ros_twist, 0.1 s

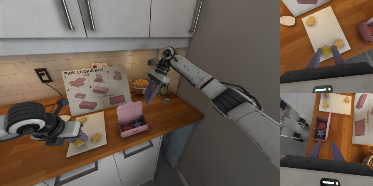R 570 -160 150, -5 42 -91, 99 13 0, 40. L 477 194 49, 37 -5 -93, -13 -99 0, 45. Base. Camera 157 -20 459, 83 -20 -52, -23 -97 0

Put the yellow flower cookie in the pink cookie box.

right_twist: {linear: {x: 0.000, y: 0.000, z: 0.000}, angular: {x: 0.00, y: 0.00, z: 0.00}}
right_gripper: {position: 0.040}
left_twist: {linear: {x: 0.010, y: -0.198, z: 0.104}, angular: {x: 0.06, y: -0.03, z: 0.31}}
left_gripper: {position: 0.036}
cmd_vel: {linear: {x: 0.000, y: 0.000}, angular: {z: 0.00}}
